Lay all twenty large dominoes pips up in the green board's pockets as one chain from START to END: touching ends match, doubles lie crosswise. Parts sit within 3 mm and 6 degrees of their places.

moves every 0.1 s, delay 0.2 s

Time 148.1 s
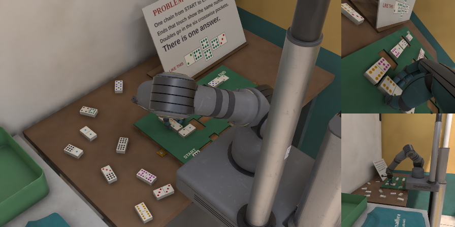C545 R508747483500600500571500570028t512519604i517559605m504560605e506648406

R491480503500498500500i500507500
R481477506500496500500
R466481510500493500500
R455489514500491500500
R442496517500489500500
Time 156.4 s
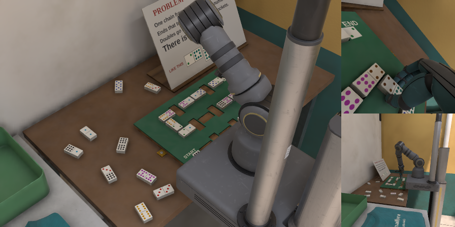C545 R572748513500600500571500571025t513521604i518558605m503559605e523638460

R500492500t500493500i500506500m500506500
R499487500t500488500i500511500m500511500
R491480500500499500500t500484500i500516500m500515500
R480477500500497500500t500482500i500517500m500517500
R464481499500494500500
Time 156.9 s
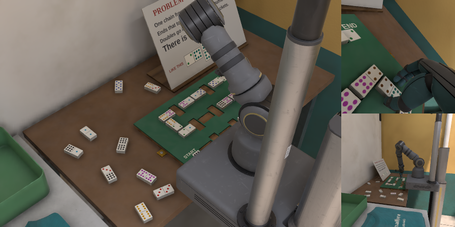C545 R571745513500600500570500571042t513513604i518567605m503567605e523635456

R451489499500492500500m500506500
R437496500500490500500
R428499501500489500500
R423500501500488500500
R422500501500488500500
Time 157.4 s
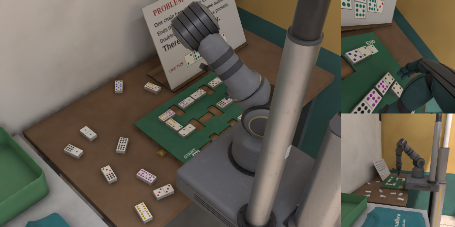C545 R552739513500600500563500578072t513497604i518581605m503581605e515634441

R422500502499487501500
R422500504499486501500
R422500507500486501500
R423500510500485500500
R423500513500484500500
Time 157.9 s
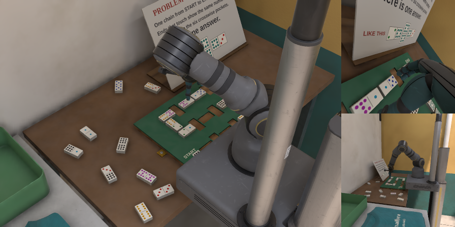C545 R518739514500600500546500589072t513497604i518581605m503581605e508640430

R424500517500483500500
R426500521500481501500
R428500526500480501500
R435501530500480501500
R442503532500481501500
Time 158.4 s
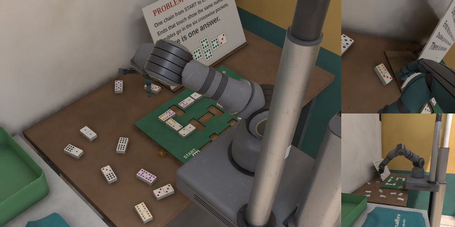C545 R484739520501600500523500597072t513497604i518581605m503581605e503649434

R454509529500483501500
R465514525501486501500
R478516518501490501500
R487515512
R494510507500497501500
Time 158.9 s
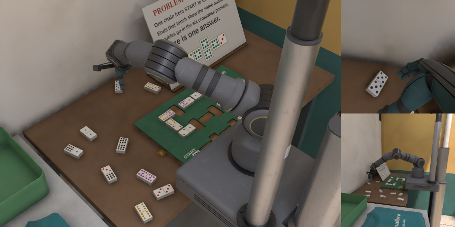C545 R462742532501600500497500600072t513497604i518581605m503581605e502660448

R498505504
hold
hold
hold
R501508501t500506500i500493500m500494500
